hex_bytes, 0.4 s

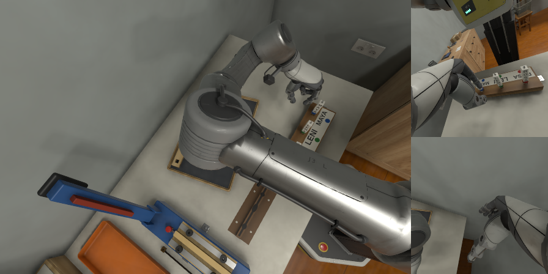R 186 318 533, 0 100 0, -64 0 77, 104, tips 9 -10 133, 25 112 135, 7 113 135, -11 113 131. L 220 630 340, 3 99 -12, -97 6 24, 10, tips 15 -32 134, 17 -69 136, 7 -47 80, -11 -43 72. Camera 778, -12 93 34, 99 13 0

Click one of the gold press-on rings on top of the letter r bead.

8028008008008007FF0008008008008008008008008008008008008008F8BA29637E87574A6E61800800800800800800800800800800800800
